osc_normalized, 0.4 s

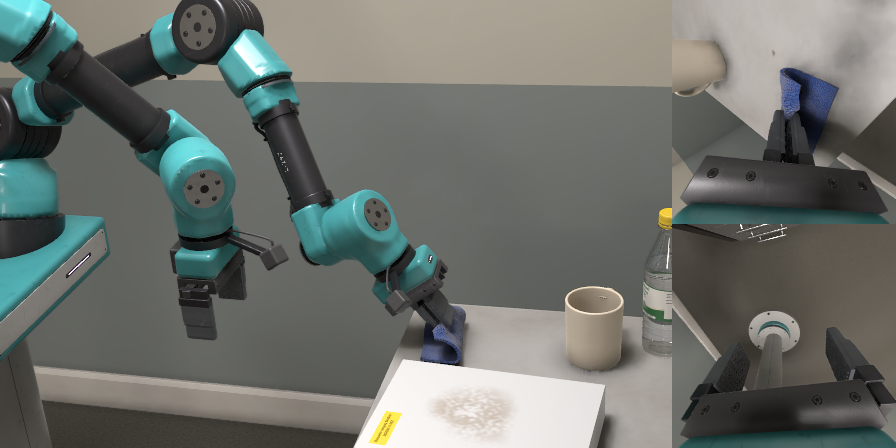R 573 -210 925, 0 0 -100, 0 -100 0, 94. L 819 22 801, 59 7 -81, -81 -1 -59, 4. Camera 1155 -1371 1643, -30 85 -43, 95 29 -8

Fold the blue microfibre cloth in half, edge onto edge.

[0.000, 0.000, 0.000, 0.000, 0.000, 0.000, -1.00, -0.047, -0.005, -0.035, 0.030, -0.078, 0.003, 0.96]
